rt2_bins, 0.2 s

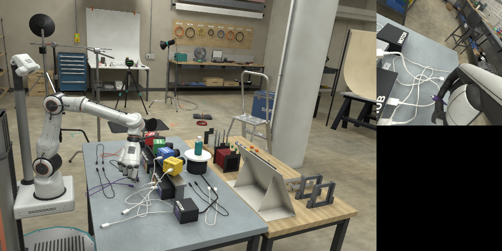R 477 -297 104, 5 14 -99, -38 -92 -14, 0, tips 24 54 154, 26 80 156, 9 64 89, -14 61 80, -31 59 72. Base. Camera 190 -1573 836, 38 87 -31, 92 -38 8

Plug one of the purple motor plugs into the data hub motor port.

0 135 115 115 131 127 154 255 128 128 128 128 128 128 128 128 128 128 128 128 128 128 128 128 128 128
